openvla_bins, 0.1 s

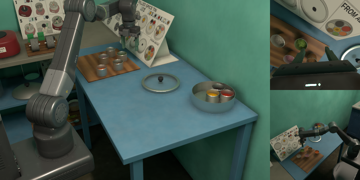R -26 -234 1623, 4 86 51, 87 22 -43, 71. Base. Camera 743, -4 -85 -52

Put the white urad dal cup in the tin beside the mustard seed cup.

113 122 139 127 131 128 164 128 128 128
